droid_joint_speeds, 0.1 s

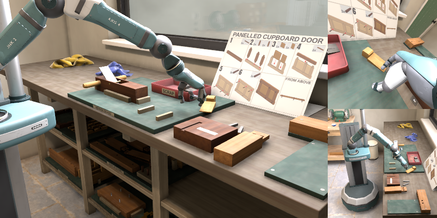R joints -47 38 83 25 32, 494 517 51, -22 23 -95, 92 38 -12, 32, tips 15 14 124, 15 79 126, 7 43 74. Torso joints 523. Base. Camera 1089 -437 410, -57 75 -32, 80 60 -3

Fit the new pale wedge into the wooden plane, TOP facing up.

[-0.08, 0.06, -0.44, 0.29, 0.03, 0.67, 0.000, 0.000, 0.000, 0.000, 0.000, 0.000, 0.000, 0.000, 0.000, 0.000, 0.000, 0.000, 0.00]
